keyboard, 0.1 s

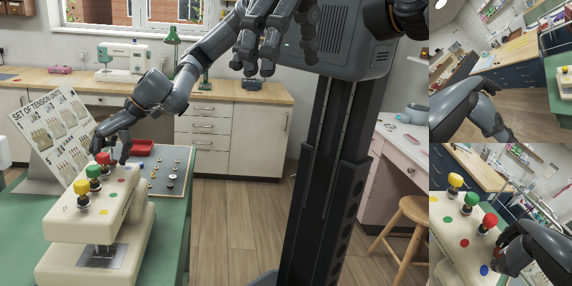R -240 391 755, -3 100 -1, -96 -4 -29, 29, tips 17 23 124, 25 69 125, 6 69 125, -13 40 67. L 83 56 393, 0 100 0, 78 0 62, 96, tips 17 13 122, 29 -106 123, 6 -107 125, -18 -107 121. Camera 597, 2 40 92, 100 -6 0

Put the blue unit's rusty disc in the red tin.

R> x9 thumb 0 2 0 index 0 -3 0 middle 0 -2 0
